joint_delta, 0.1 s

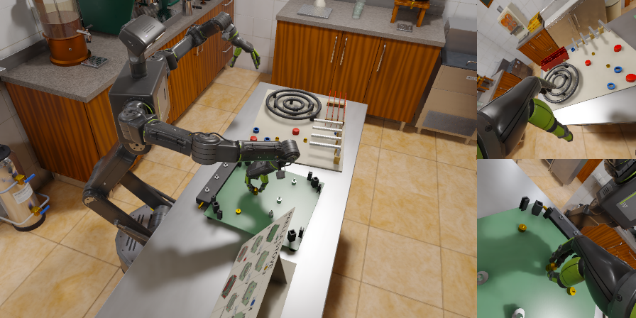R joints 96 33 -111 52 122 -113 -153, 494 -308 950, -1 0 -100, -99 14 1, 12, tips 15 27 124, 24 56 126, 6 53 126, -10 40 66, -22 39 59. L joints 102 64 -63 117 82 -98 49, 437 276 1168, 0 0 -100, -100 0 0, 96, tips 15 12 123, 21 -106 124, 4 -106 125, -13 -107 122, -28 -104 102. Torso joints 412. Base. Camera 426 -1293 1948, 0 76 -65, 100 3 3

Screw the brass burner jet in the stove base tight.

R500499500499500500499488t500510498i498492498m500498498r500500498l501500499 B500500500
